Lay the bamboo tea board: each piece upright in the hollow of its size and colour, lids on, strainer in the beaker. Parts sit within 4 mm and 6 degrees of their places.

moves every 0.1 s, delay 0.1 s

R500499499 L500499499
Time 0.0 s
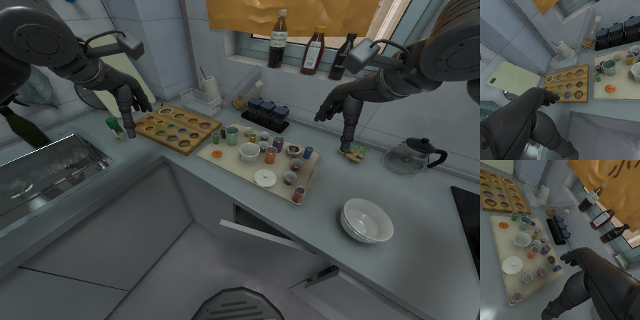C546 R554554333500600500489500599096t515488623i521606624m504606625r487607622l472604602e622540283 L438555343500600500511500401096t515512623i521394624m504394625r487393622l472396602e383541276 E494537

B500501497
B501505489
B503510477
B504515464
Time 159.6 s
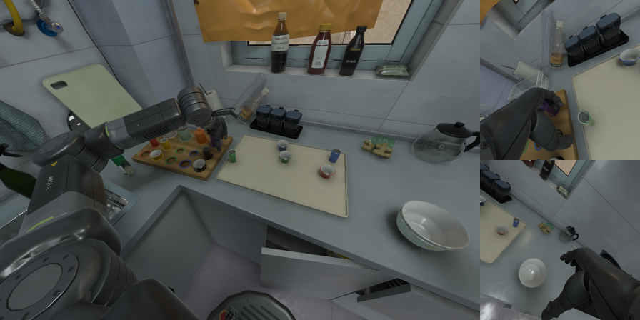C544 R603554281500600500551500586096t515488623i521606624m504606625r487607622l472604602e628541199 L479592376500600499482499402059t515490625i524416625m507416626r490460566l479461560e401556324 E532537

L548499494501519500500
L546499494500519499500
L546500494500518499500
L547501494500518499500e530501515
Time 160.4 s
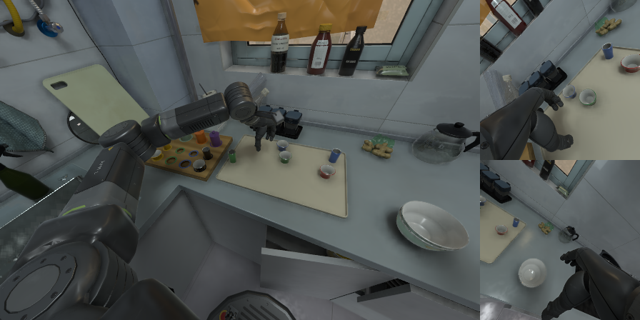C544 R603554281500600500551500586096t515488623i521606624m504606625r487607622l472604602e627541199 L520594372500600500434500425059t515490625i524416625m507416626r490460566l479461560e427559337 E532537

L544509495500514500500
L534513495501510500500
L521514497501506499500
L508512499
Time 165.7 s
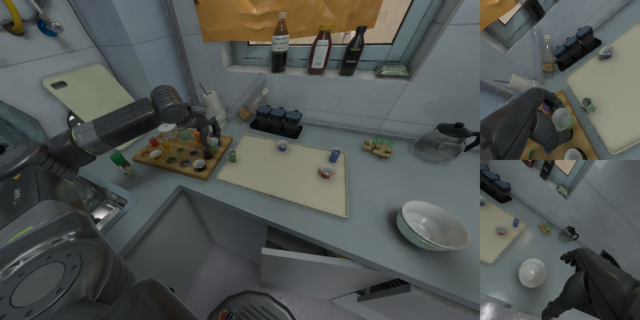C544 R603554281500600500551500586096t515488623i521606624m504606625r487607622l472604602e628541200 L460589373501600501464501407037t515479624i524428625m506427625r490457556l478458551e383552306 E532537

L444498501500489500500
L443501502500489500500
L445504502500490501500e485496469
L447509502500491501500
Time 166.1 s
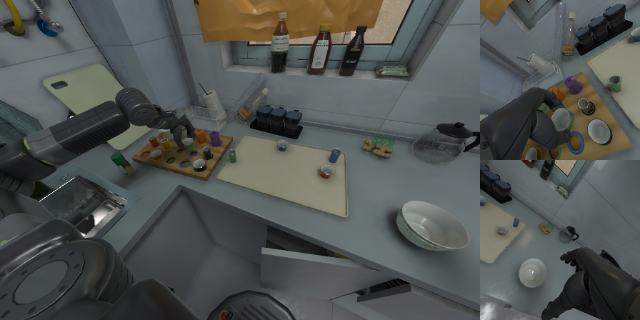C544 R603554281500600500551500586096t515488623i521606624m504606625r487607622l472604602e628541200 L437589374501600501479501402037t515479624i524428625m506427625r490457556l478458551e376549292 E532537

L451514502500492500500
L464520501500494500500
L479523500
L492519500500499501500
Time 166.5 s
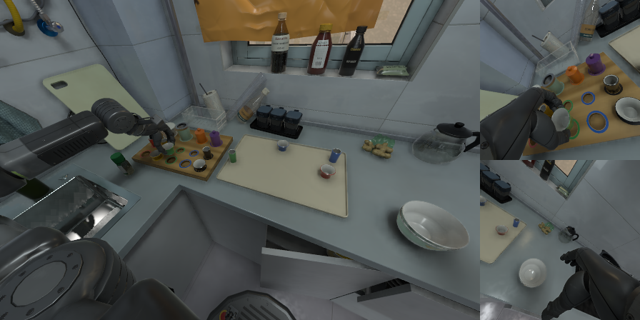C544 R603554281500600500551500586096t515488623i521606624m504606625r487607622l472604602e628541200 L419596375501600501489501401037t515479624i524428625m506427625r490457556l478458551e373547283 E532537

L498512500
L501506500
L501503499
L501501499
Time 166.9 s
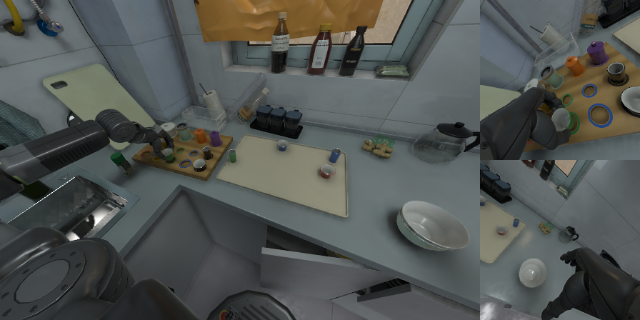C544 R603554281500600500551500586096t515488623i521606624m504606625r487607622l472604602e628541200 L417602375500600501490501401037t515479624i524428625m506427625r490457556l478458551e373547283 E532537

hold
hold
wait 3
L502498500
hold
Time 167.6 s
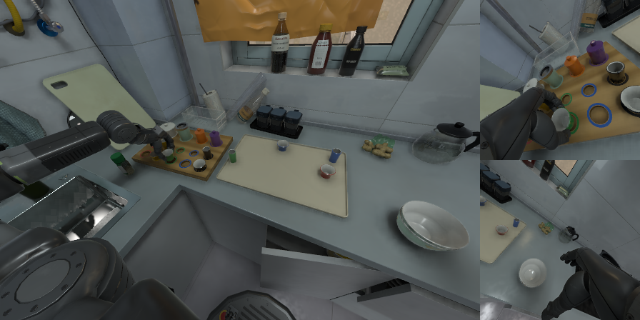C544 R603554281500600500551500586096t515488623i521606624m504606625r487607622l472604602e628541200 L418602375500600501490501401037t515479624i524428625m506427625r490457556l478458551e373547284 E532537

L501499500
hold
hold
L500502499
L501505499
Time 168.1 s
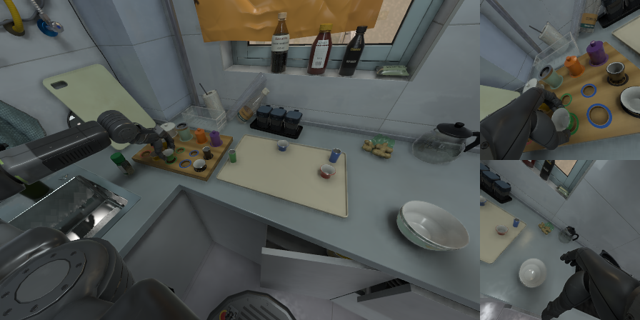C544 R603554281500600500551500586096t515488623i521606624m504606625r487607622l472604602e628541200 L418602375500600501490501401037t515479624i524428625m506427625r490457556l478458551e373547284 E532537

L501508499
L501508499
L500507499
L500505499t499493499i499504500m501504499
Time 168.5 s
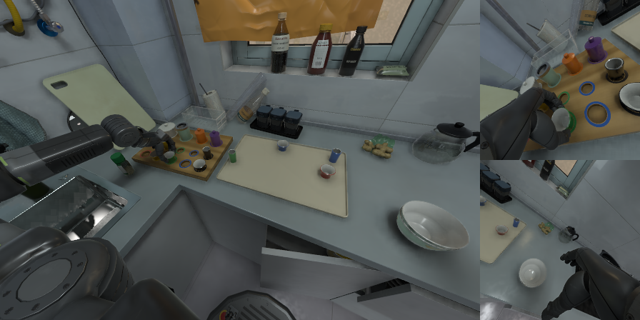C544 R603554281500600500551500586096t515488623i521606624m504606625r487607622l472604602e628541200 L418606375500600501490501401037t515479624i524428625m506427625r490457556l478458551e373547284 E532537

L501502500t500498500i500501500m500502500
L501500500t500501500i500499500m500499500
hold
Lt500501500i500498500m500498500
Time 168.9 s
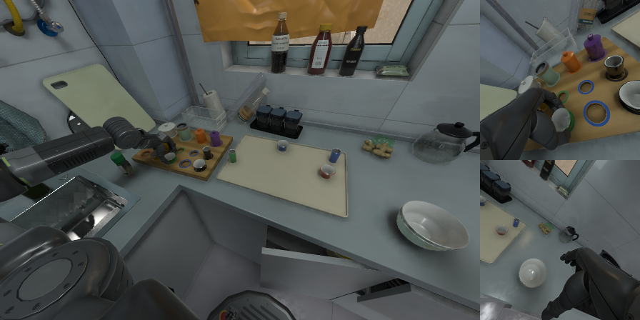C544 R603554281500600500551500586096t515488623i521606624m504606625r487607622l472604602e628541200 L418607375500600501490501401040t514481624i524427625m506426625r490457556l478458551e373547284 E532537

Lt500502500i500497500m500498500
Lt500506500i500494500m500494500r500501501l500501501
Lt501509500i500491500m500491500r500500503
Lr500501504l501502505
Lr500502507l501501504
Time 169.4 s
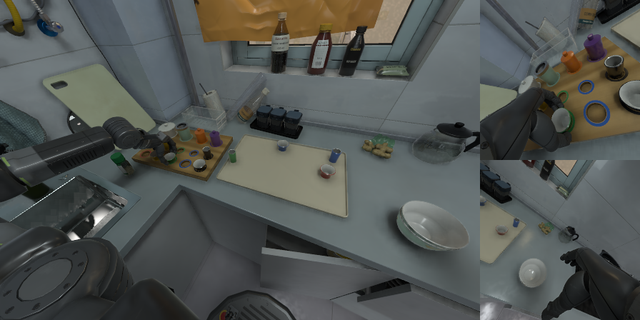C544 R603554281500600500551500586096t515488623i521606624m504606625r487607622l472604602e628541200 L418607375500600501490501401055t515488624i524418625m506418625r490458558l478459552e373547284 E532537

hold
L500495499i500499500r500501505l501501503
L501489499r500500502
L505482499r500500502l500501502
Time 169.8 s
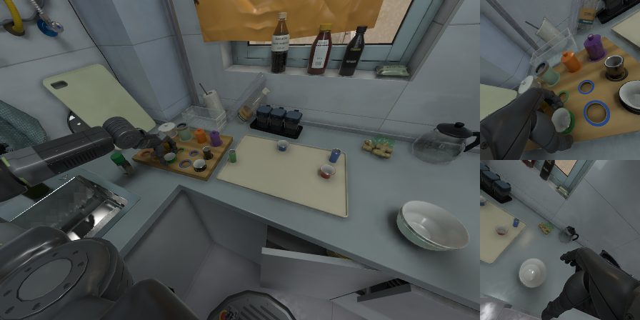C544 R603554281500600500551500586096t515488623i521606624m504606625r487607622l472604602e628541200 L418606375500600501490501401060t515491624i524416625m506416625r490460565l479461557e373547284 E532537

L511478499t500498500i500501500m500501500l500500502
L524478500500502499500t500494500i500505500m500505500
L539480500500504500500
L551483499500506500500t500495500i500505500m500505500
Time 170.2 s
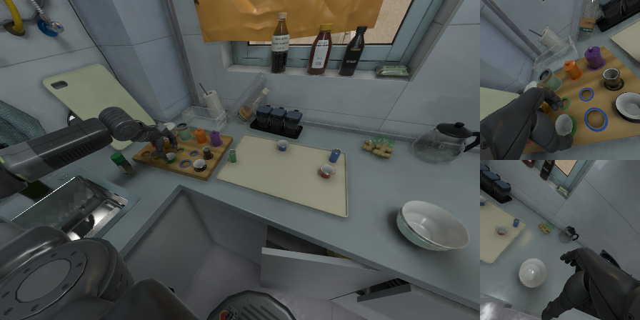C544 R603554281500600500551500586096t515488623i521606624m504606625r487607622l472604602e628541200 L425598375501600501488501401053t515487624i524419625m506419625r490460566l479461559e374548288 E532537

L556486499500506500500t500500501i500501500m500501500
L557489498500507500500t500496500i500502500m500502500r500500499
L556491498500507500500t500498500i500503500m500503500
L557492498500508500500t500498500i500502500m500502500
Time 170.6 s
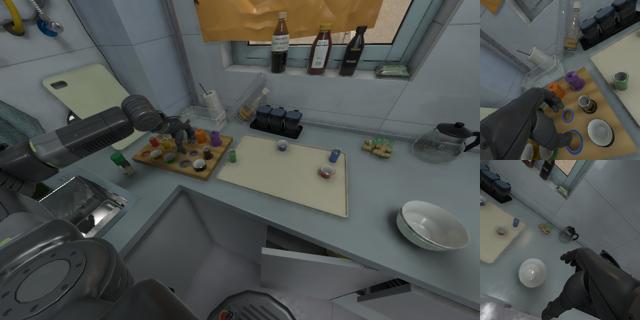C544 R603554281500600500551500586096t515488623i521606624m504606625r487607622l472604602e628541200 L447593374500600501479501402047t515484624i524422625m506422625r490460566l479461559e381551302 E532537

L557493499500508500500t500494499i500504500m500504499r500500498l500499499
L556496499500507500500t500498500i500501500m500501500r500500501l500499500e531507537
L555499498500506500500t500501500r500500501l500500501e535505536
L547503498500505500500i500499500m500499500e529504528
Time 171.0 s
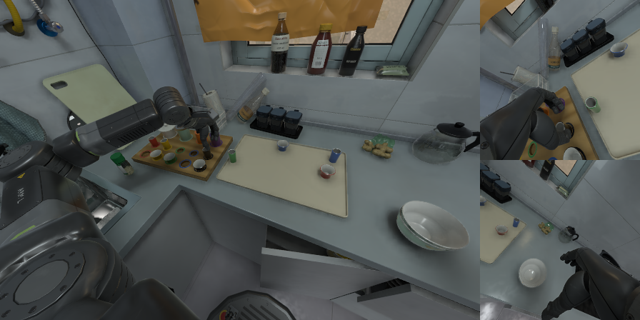C544 R603554282500600500551500586096t515488623i521606624m504606625r487607622l472604602e628541200 L470591374500600500469500405040t515480624i524425625m506425625r490460566l478461559e394555318 E532537

L535510498
L519511499500502500500
L507511499
L501507499
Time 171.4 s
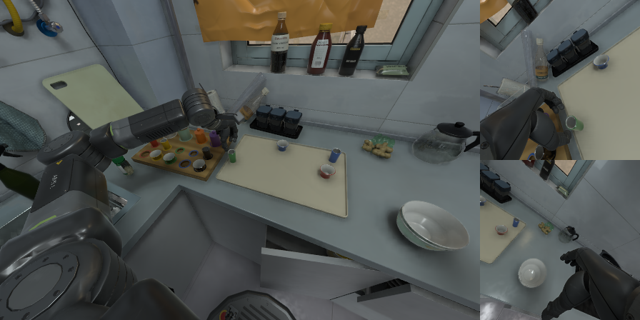C544 R603554281500600500551500586096t515488623i521606624m504606625r487607622l472604602e627541199 L482595374499600500465500406043t515482624i524425625m506425625r490460566l478461560e400557323 E532537

L500505499
hold
hold
L499499499
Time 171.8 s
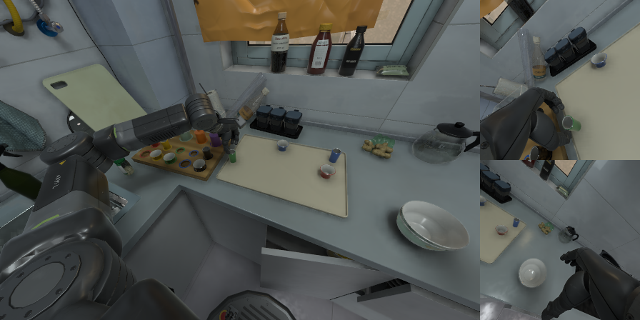C544 R603554281500600500551500586096t515488623i521606624m504606625r487607622l472604602e628541199 L483597374500600500465500406043t515482624i524425625m506425625r490460566l478461560e400557323 E532537

hold
hold
hold
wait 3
L499505498
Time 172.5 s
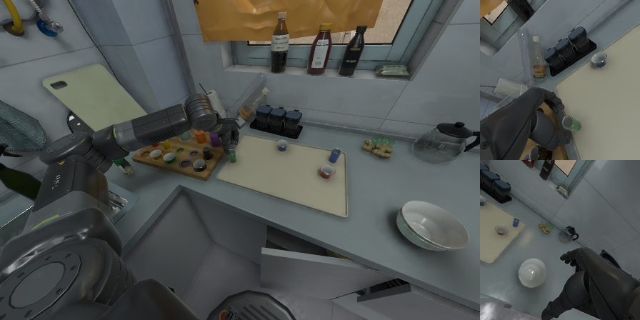C544 R603554281500600500551500586096t515488623i521606624m504606625r487607622l472604602e628541199 L483597374500600500465500406043t515482624i524425625m506425625r490460566l478461560e400557323 E532537

L499511498
L499515498
L500515499t500497500i500502500m500502500
L500512499t500496500m500501500l500500499
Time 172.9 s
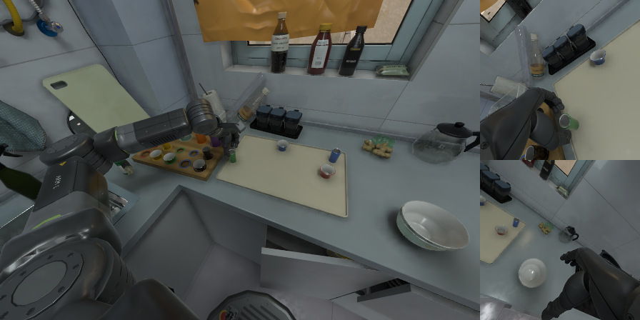C544 R603554281500600500551500586096t515488623i521606624m504606625r487607622l472604602e628541200 L482602374500600500465500407043t515482624i524425625m506425625r490460566l478461560e399559323 E532537

L500508499t500498500m500501500l501500500
Lt500497500i500501500m500501500
Lt499500500
Lt500501500
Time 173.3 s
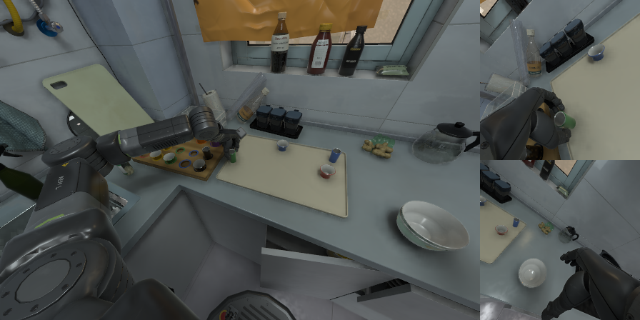C544 R603554281500600500551500586096t515488623i521606624m504606625r487607622l472604602e628541200 L483605374500600500465500406037t515479624i524427625m506427625r490460566l479461560e399559323 E532537

Lt500496500i500505500m500504500
Lt500490500i500511500m500510500
Lt500488500i500512500m500511500
Lt500498500i500501500m500501500
Lt501494498i499500499m500500499r500500498l500500499
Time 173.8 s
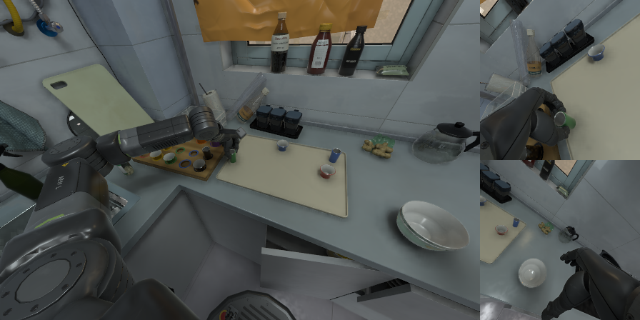C544 R603554281500600500551500586096t515488623i521606624m504606625r487607622l472604602e628541200 L483605374500600500465500406024t515474625i524435626m506434626r490460566l479461560e399559323 E532537

Lt501489496i499502498m500502498r500500497l500500497
L499497499t501490497i499505498r500500497
L499494499t501490497i499507498m500506498r500500497l501500497
L500488499t501491498r500500497
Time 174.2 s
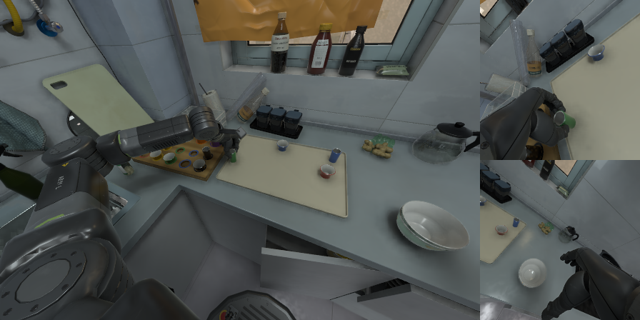C544 R603554281500600500551500586096t515488623i521606624m504606625r487607622l472604602e628541199 L482605374500600500465500406024t515471624i524433625m506432625r490460563l479461557e399559323 E532537

L500483499r500500497l501499498
L500482499r500500497l500500498
L500485499
L500489500t501490498r500499497l500500498
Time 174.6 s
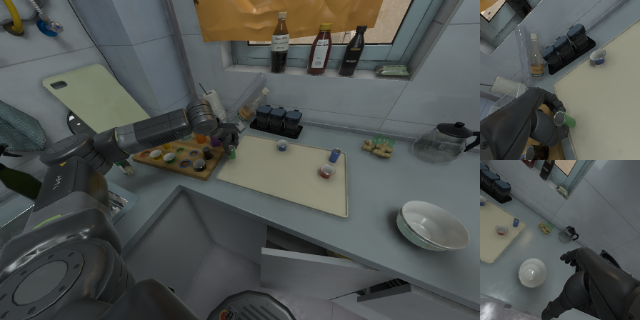C544 R603554281500600500551500586096t515488623i521606624m504606625r487607622l472604602e628541199 L482599374500600500465500406024t515472624i523434625m506433625r490460560l479461554e400558323 E532537

hold
hold
Lr499499499l500499499
hold
L499498498
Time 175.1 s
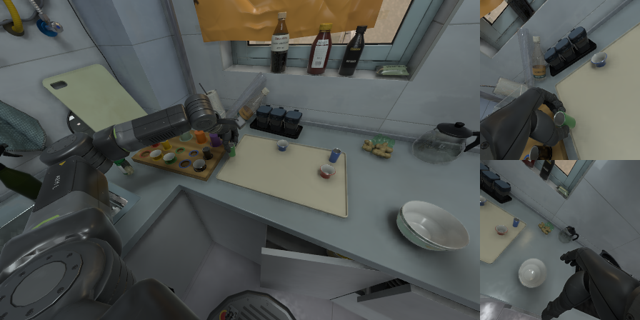C544 R603554281500600500551500586096t515488623i521606624m504606625r487607622l472604602e628541199 L483597374500600500465500407024t515472624i523434625m506433625r490459557l479460552e400558323 E532537

L499494499r500499499l500499499
L497487500500499500500
L489478502500498500500
L478473505500496500500
